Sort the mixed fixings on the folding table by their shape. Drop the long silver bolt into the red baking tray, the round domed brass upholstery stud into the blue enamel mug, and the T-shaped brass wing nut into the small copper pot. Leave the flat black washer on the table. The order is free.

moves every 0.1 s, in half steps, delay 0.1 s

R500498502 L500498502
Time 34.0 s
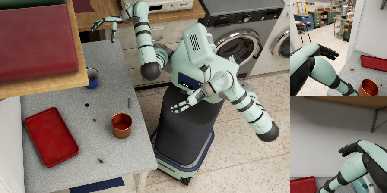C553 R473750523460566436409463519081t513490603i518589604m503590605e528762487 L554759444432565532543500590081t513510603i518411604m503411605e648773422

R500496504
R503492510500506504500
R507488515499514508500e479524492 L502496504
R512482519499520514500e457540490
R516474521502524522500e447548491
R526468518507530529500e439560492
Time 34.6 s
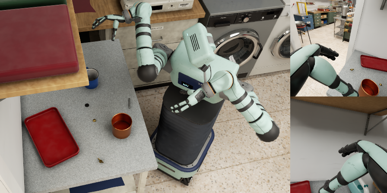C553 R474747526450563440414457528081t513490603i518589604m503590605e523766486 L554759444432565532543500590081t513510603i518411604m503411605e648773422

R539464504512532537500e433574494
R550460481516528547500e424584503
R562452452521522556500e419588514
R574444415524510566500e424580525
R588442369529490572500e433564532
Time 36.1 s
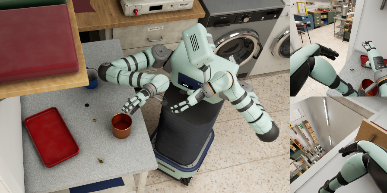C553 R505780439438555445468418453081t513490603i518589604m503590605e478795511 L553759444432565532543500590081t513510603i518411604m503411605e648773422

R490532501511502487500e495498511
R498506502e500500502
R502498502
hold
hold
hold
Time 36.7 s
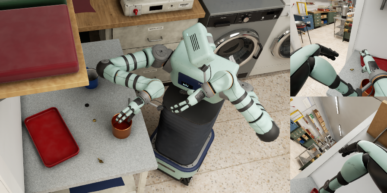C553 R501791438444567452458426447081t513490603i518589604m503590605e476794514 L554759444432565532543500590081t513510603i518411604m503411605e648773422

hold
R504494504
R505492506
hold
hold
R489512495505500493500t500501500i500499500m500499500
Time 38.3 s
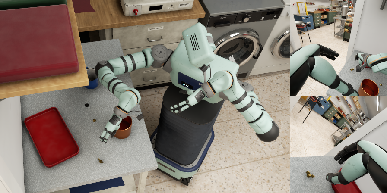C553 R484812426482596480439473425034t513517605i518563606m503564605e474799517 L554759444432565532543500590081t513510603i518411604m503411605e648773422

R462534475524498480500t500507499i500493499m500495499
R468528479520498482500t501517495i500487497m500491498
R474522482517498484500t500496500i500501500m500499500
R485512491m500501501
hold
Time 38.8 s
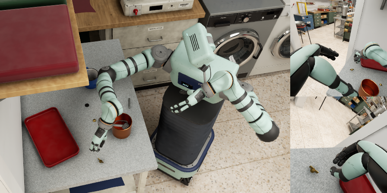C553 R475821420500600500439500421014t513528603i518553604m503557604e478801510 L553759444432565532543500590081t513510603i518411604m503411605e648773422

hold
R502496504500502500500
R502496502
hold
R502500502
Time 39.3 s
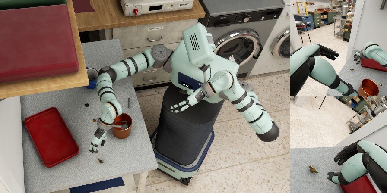C553 R475821420500600500438500422028t513519604i518559605m503559605e478801509 L554759444432565532543500590081t513510603i518411604m503411605e648773422

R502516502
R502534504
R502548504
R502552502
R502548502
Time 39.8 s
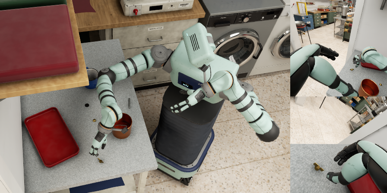C553 R475830420500600500438500422028t513519604i518559605m503559605e478805510 L554759444432565532543500590081t513510603i518411604m503411605e648773422

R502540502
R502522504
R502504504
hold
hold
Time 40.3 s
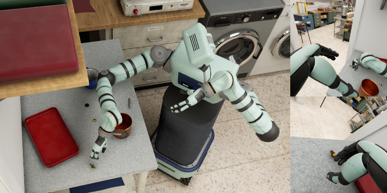C553 R475838421500600500438500422028t513519604i518559605m503559605e477810512 L554759444432565532543500590081t513510603i518411604m503411605e648773422

hold
hold
R487496489
R472494477
R463494469
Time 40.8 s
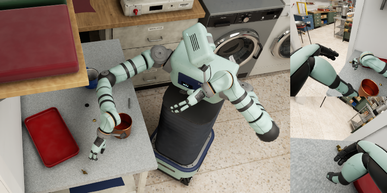C553 R473838419500600500438500422028t513519604i518559605m503559605e478810511 L554759444432565532543500590081t513510603i518411604m503411605e648773422

R458492464
R456492462
R456492464
R461492468
R468494475
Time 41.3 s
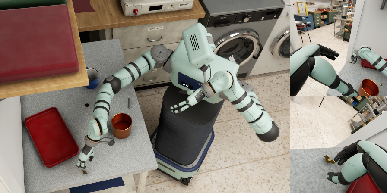C553 R461837408501600501438501422028t513519604i518559605m503559605e485807500 L554759444432565532543500590081t513510603i518411604m503411605e648773422

R483494488
hold
R500496504
hold
hold
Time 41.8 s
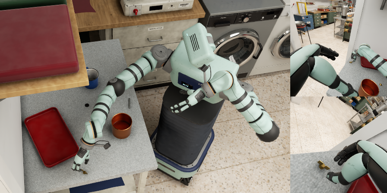C553 R457836405500600500438500422028t513519604i518559605m503559605e490805495 L554759444432565532543500590081t513510603i518411604m503411605e648772422

hold
R506506497
R507518491
R507524489
R507524491
R506522495
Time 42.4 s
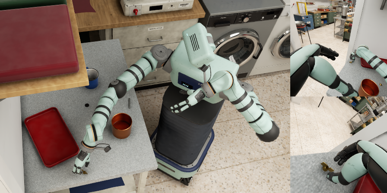C553 R458840403500600500438500422028t513519604i518559605m503559605e492806493 L554759444432565532543500590081t513510603i518411604m503411605e648773422

R504520502
R504516504
R504512504
R504508504
L500498500
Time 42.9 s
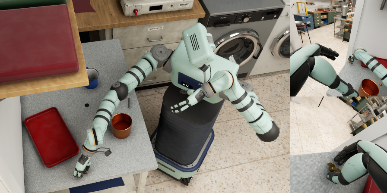C553 R458845402500600500438500422028t513519604i518559605m503559605e494808491 L554759444432565532543500590081t513510603i518411604m503411605e648772422

R502508504
Rt500504500i500498500m500499500
R502506504t501508499i500495499m500497499
R502502504t501507499i500496499
R502498504t501505500i500497500m500498500
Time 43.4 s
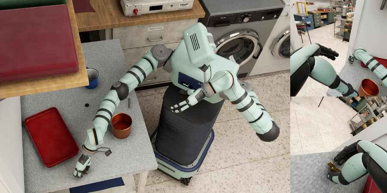C553 R459845402500600500438500422026t512520604i517559605m503559605e494808491 L554759444432565532543500590081t513510603i518411604m503411605e648773422

R502496504t500502500
hold
Rm500499500
hold
Rm500499500
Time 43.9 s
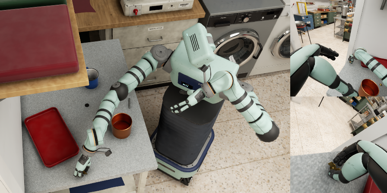C553 R459845401500600500438500422018t513525603i517555605m503556605e494808491 L554759444432565532543500590081t513510603i518411604m503411605e648773422

hold
hold
hold
hold
R503498508
hold
hold
Ri500499500
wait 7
R503490506
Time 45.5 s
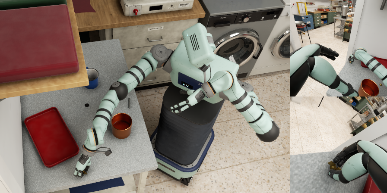C553 R459845402500600500438500422018t513525603i517555605m503556605e493808492 L554759444432565532543500590081t513510603i518411604m503411605e648773422

R503484506
R502480504
R504478504
R505480506t500502501i500497501m500496501
R503482506
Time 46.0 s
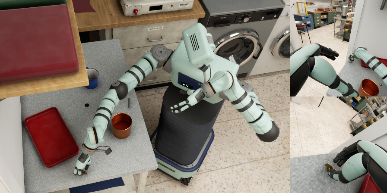C553 R459842402500600500438500422018t513525603i517555605m503556605e493807492 L554759444432565532543500590081t513510603i518411604m503411605e648773422

R503486506t500502501i500496500m500496500
Rt500504501i500494500m500494500
R502496504t500504500i500494500m500494500
Rt500505500i500494500m500495500
Rt500506500i500493500m500494500
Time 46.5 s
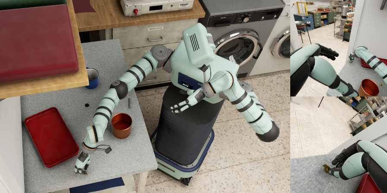C553 R459840402500600500438500422006t513529605i517548606m503548606e493806492 L554759444432565532543500590081t513510603i518411604m503411605e648773422

Rt500499500i500499500m500503500
Rt500492500i500510500m500510500
R503500506t500489500i500514500m500513500
R502504504m500509500
R502506504
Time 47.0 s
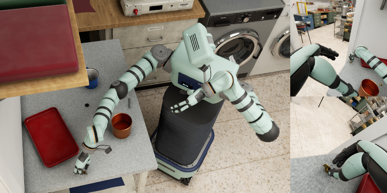C553 R459840402500600500438500422018t513524605i518554606m503555606e493806492 L554759444432565532543500590081t513510603i518411604m503411605e648773422

R503508506
R503512506
R503512506
R505512506
R504506504
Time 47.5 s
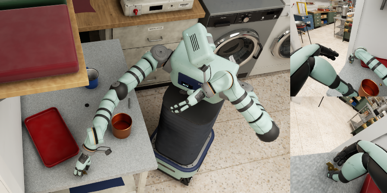C553 R459844402500600500438500422024t513521605i518558606m503558606e493808492 L554759444432565532543500590081t513510603i518411604m503411605e648773422

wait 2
R503496506
Rt500504500i500496500m500497500
Rt500507500i500493500m500494500
hold
Rt500506500i500493500m500494500
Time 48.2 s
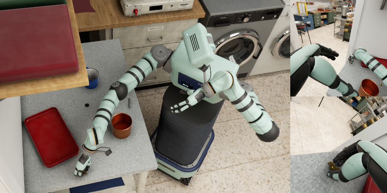C553 R459845402500600500438500422018t513524605i518555606m503555606e493808492 L554759444432565532543500590081t513510603i518411604m503411605e648773422

Rt499506499i500493499m500494499
Rt499506499i500493499m500494499
Rt500501499i500499499m500494499
Rt501502499i500498499m501500500
Rt501505499i500497499m500501500
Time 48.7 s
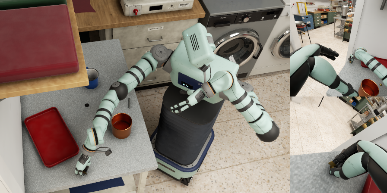C553 R459845402500600500438500422006t512529605i518548606m503547605e493808492 L554759444432565532543500590081t513510603i518411604m503411605e648773422

hold
hold
Rt500504499m500499499
hold
hold
R502490504
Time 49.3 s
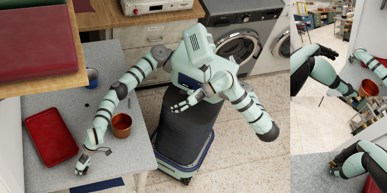C553 R459845402500600500438500422006t512529605i518548606m503548605e493808492 L554759444432565532543500590081t513510603i518411604m503411605e648773422

R502484504
R503480506
R503480506
R503480506
R505482506
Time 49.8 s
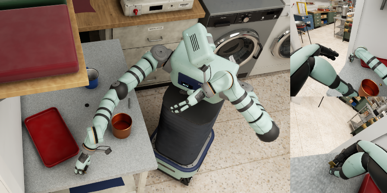C553 R459842402500600500438500422006t512529605i518548606m503548605e494806492 L554759444432565532543500590081t513510603i518411604m503411605e648773422

R505486506
hold
R502496504
hold
hold
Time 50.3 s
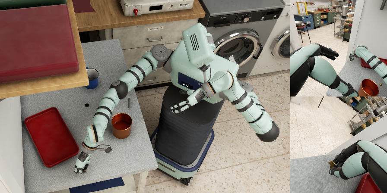C553 R459839402500600500438500422006t512529605i518548606m503548605e494805492 L554759444432565532543500590081t513510603i518411604m503411605e648773422

R503488506494492505500
R503480508489482509500
R505474510487478511500
R507468513485476513500
R514460521486474517500
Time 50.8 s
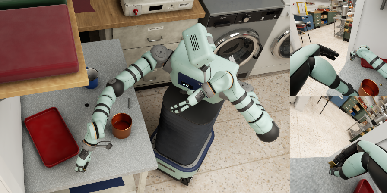C553 R459836402494600493447491416006t512529605i518548606m503548605e488808497 L554759444432565532543500590081t513510603i518411604m503411605e648773422

R521454528488476519500
R528448538488478523500
R534442545488480525500
R537440551490480527500
R537440553490480527500e473484553
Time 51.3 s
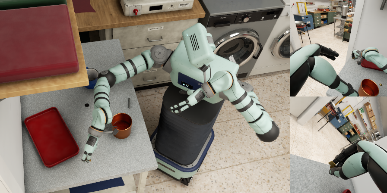C553 R465823410476595478471471409006t512529605i518548606m503548605e476809512 L553759444432565533543500590081t513510603i518411604m503411605e648773422

R537440551490480527500e477480550
R537440549490482527500
R535440551490482527500
R535442551490480527500
R537452553494480525500
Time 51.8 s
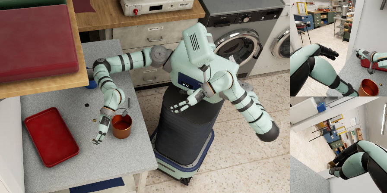C553 R474807423457582462498457410006t512529605i518548606m503548605e470804527 L553759444432565533543500590081t513510603i518411604m503411605e648773422

R537464555498480520500
R540488559507478513500
R542510562517476508500
R542528564522476504500
R542538566526476502500
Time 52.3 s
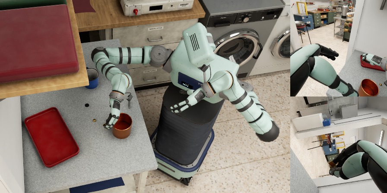C553 R484801439452575454524461411006t512529605i518548606m503548605e467799542 L553759444432565533543500590081t513510603i518411604m503411605e648773422

R542542566528478499500
R540542565528478497500
R537536557524480498500
R533530547520484498500
R519516528514490499500
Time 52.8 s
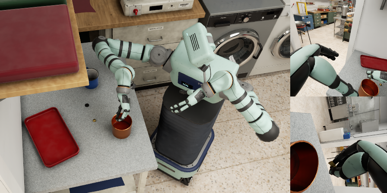C553 R496814456460584464543482412006t512529605i518548606m503548605e467794555 L553759444432565532543500590081t513510603i518411604m503411605e648773422

hold
hold
hold
hold
hold
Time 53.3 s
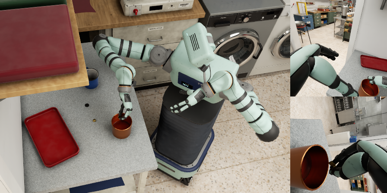C553 R498816460462587467547488413006t512529605i518548606m503548605e468793557 L553759444432565532543500590081t513510603i518411604m503411605e648773422

R502496500
R502496498
hold
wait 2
R502508502
R502522502
